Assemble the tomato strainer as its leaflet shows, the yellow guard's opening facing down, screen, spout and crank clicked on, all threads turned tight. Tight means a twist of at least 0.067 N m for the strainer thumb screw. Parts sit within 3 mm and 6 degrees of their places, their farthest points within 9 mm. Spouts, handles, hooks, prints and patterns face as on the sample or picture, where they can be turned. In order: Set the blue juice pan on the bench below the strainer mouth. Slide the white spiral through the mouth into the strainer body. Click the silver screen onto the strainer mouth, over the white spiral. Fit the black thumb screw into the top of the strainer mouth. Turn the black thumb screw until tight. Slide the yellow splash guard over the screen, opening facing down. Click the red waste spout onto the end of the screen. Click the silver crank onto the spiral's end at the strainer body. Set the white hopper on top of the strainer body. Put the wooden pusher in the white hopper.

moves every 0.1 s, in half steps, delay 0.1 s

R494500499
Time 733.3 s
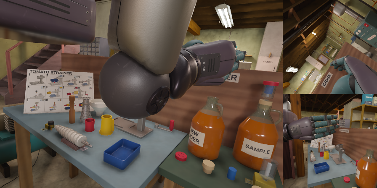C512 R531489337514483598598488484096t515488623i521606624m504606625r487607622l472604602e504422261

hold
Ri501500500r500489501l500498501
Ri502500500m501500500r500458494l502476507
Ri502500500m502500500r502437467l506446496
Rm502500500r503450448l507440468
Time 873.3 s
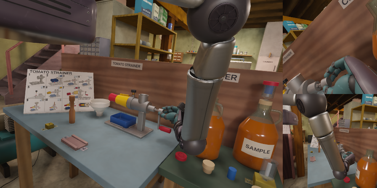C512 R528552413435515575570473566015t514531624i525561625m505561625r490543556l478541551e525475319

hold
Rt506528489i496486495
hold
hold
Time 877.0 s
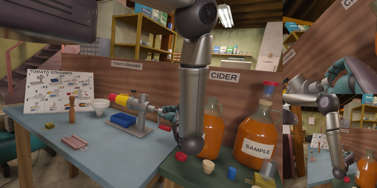C512 R527551414436515575570470565015t512532623i523562625m506563625r490543556l478541551e523469343

R509502489
hold
hold
hold
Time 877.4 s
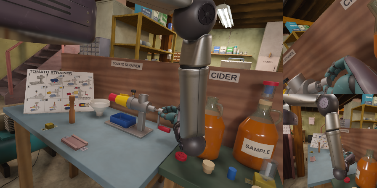C512 R528552413435514575569471566016t515531624i523562625m506562625r490543556l478541551e523470342

R498500497
hold
Rt503529488i498485495
hold
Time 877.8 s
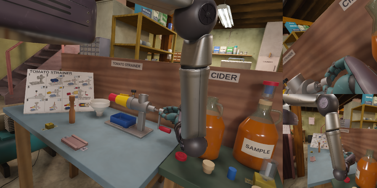C512 R529552412435514575569471566016t515531624i524562625m506561625r490543556l478541551e523470342

R494500499501502497500
R490498499501502494500
R483498504502502492500
R475498509t502529488
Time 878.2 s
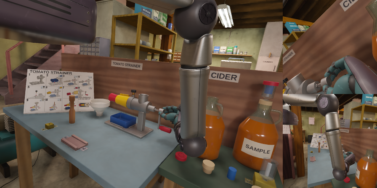C512 R528552413436515575569470565015t515531624i524562625m506561625r490543556l478541551e523470342

R474498512
hold
hold
hold
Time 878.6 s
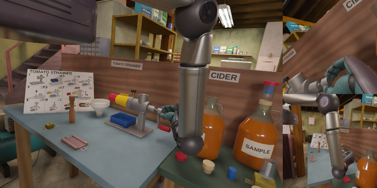C512 R527551413437516576569468564015t515532623i524562625m506562625r490543556l478541551e523469343

hold
R491500504493500504500
R492500503488500508500
R492500503480498513500
R492500503477498515500e499478517
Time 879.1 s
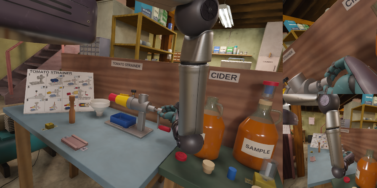C512 R527551413437517575570472565015t514532623i524562625m506562625r490543556l478541551e524467343

R492500503482498512500e498488516
R491502504490500507500t502528489i497486495
R496502501505500497500
R496502498517500489500
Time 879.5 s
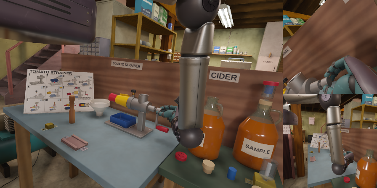C512 R526551414435520573571482568015t514531624i524562625m506562625r490543556l478541551e524463344

R498502497525500483500
R496502498528500481500
R495502496529500478500
R495502496529500478500
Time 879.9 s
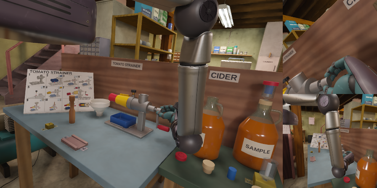C512 R526551414436516576569468565016t514531624i524562625m506562625r490543556l478541551e524468342

R495502496525500483500
R496502498518500488500
R496500498503500498500
R496500501488500508500
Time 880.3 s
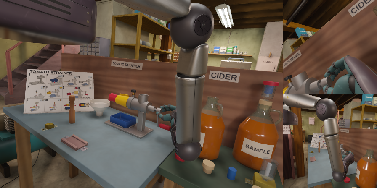C512 R526551414438512577565454560016t514531624i524562625m506562625r490543556l478541551e522475341

R494500502478500514500
R494498502477500515500
R494500502482500512500
R494500499
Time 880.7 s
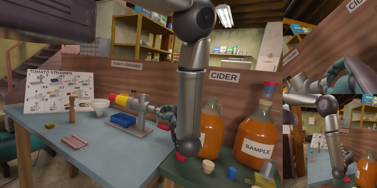C512 R525551414437515576568464564016t514531624i524562625m506562625r490543556l478541551e523471342

hold
hold
hold
R489500502
R486500507
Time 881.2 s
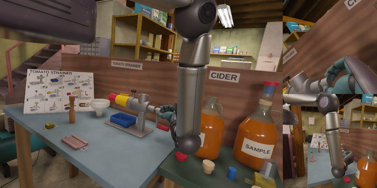C512 R525551414437516576569468565016t514531624i524562625m506562625r490543556l478541551e523469343

R479500512
R479500512
Rt502529488m499486494
R482500509
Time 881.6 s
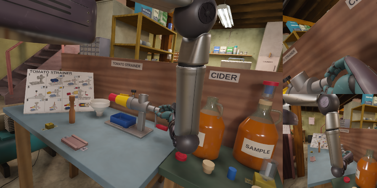C512 R524551415437516576569468565015t514531624i524562625m506562625r490543556l478541551e523468343

hold
R484502508
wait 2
R494500499
R504500492
R506500491
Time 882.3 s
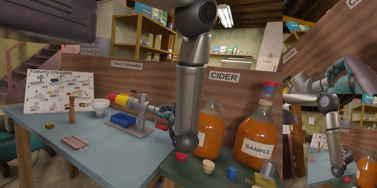C512 R524551415437516576569468564015t513532623i524562625m505562625r490543556l478541551e523468343

hold
hold
hold
hold
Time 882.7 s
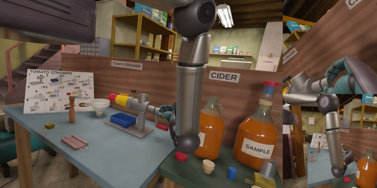C512 R524551415436516575569468565015t513531624i524561625m505562625r490543556l478541551e523469343

R501500497495500503500
R501498497488500508500
R499498498480500513500
R499498498475500517500
R499498498475500517500
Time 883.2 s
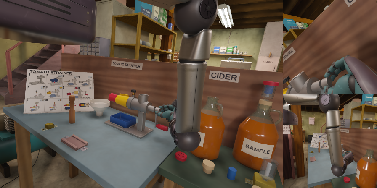C512 R524551415436518574570475567015t512531624i524561625m505562625r490543556l478541551e524466344

R497498499480500513500
R499500498486500507500
Rt503522492i498490497m500489495
Rt501508498i499497499m500496499
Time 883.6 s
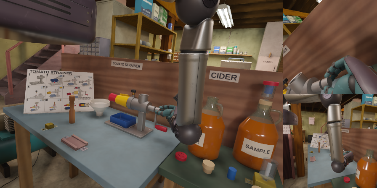C512 R524551415435521573572487568015t512531624i524561625m505562625r490543556l478541551e524460346

Rt500499500i500501500m500501500
Rt500497500i500503500m500503500
Rt500496500i500505500m500505500
R496500498
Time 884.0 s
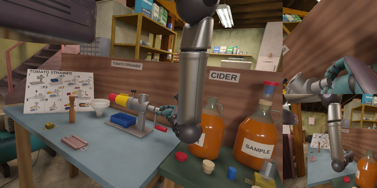C512 R525551415435522572572488569021t512528624i524564625m505564625r490543556l478541551e524459346

hold
Rt501499500i500501500r500500503l501498503
R496496498t502495500i500506500m500506500r500499504l500498505
R500478493i500506500r500498507l500499504
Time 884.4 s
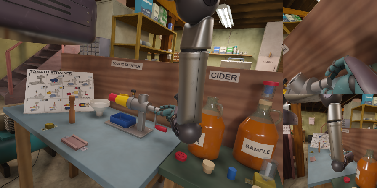C512 R524551415435522572572488569027t513525624i524567625m505568626r490543558l479540553e524459346

R499456491499500498500t502495500i500506500m501505499r500499504l500500502
R477434508494498494500t501486500i500514500m501514499r500500503l501500502
R446420531487496487500t501475500i500525500m501525500r500500502
R417414555482494481500t500471499i500529499m500530500r500500502l500500502e477384556
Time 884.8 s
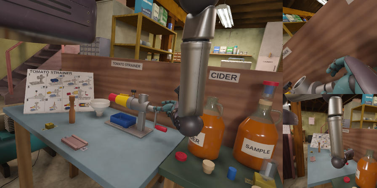C512 R524544415435524572572488569052t515514624i524581626m506581625r490542563l479539556e525453346

R399416569476494475500t500479499l500500502
R388424577473492470500r500499501
R381434581469492468500r500499501
R375448583467490464500l501500501
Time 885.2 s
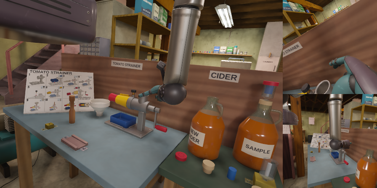C512 R509532426437541566568488572096t515488623i524605624m506606625r490541565l478539559e521433354

R373462584464490464500
R372476585464490464500r500500501l500500501
R372488585464492464500
R372502585464492464500e359452610
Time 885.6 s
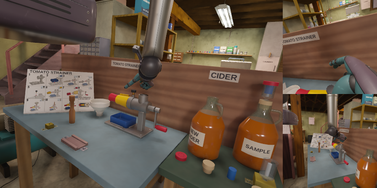C512 R491527439445564553562489578096t515488623i524605624m506606625r490541566l479539560e507414367

R372514585463492462500
R373530584465490461500
R374540586466490463500
R377556582467492464500
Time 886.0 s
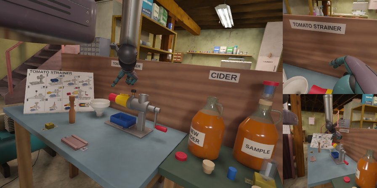C512 R473530452457583537557493582096t515488623i524605624m506606625r490541566l478539560e484405383

R380566580469494468500
R382578576471494471500
R391582570476494475500
R411580557483494482500
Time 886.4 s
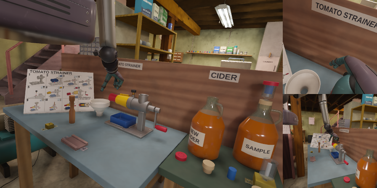C512 R456541465471594520553498585096t515488623i524605624m506606625r490541566l478539560e454409396

R433572540489496488500
R459552522
hold
hold
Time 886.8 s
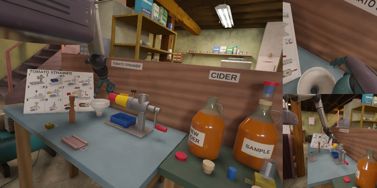C512 R446552471477596514551500586096t515488623i524605624m506606625r490541566l478539560e434420401

hold
hold
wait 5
Rt500499500i500502499
Rt500494498i499508497m500504499r500500503
